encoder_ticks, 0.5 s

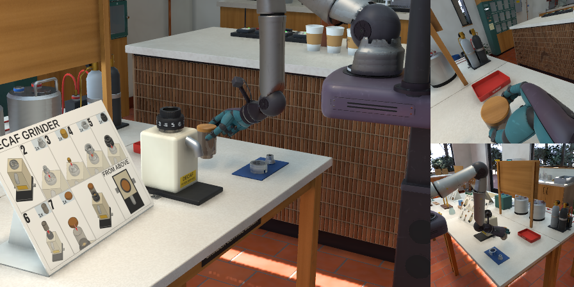R joints 23 70 4 115 -1 -64 59, 543 -127 107, 69 34 -64, 44 -90 -1, 51, tips 16 14 125, 23 81 125, 6 80 125, -10 43 56, -22 42 51. Torso joints 846. Base. Camera -216 1616 675, 37 -88 -30, -92 -39 1
2312,2849,2090,3354,2034,1320,2722,51,16,14,125,23,81,125,6,80,125,-10,43,56,-22,42,51,846,0,0,2048

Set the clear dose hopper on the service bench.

2314,2897,2088,3324,2029,1303,2722,36,16,32,122,22,71,124,6,73,124,-10,42,56,-21,41,51,846,0,0,2048
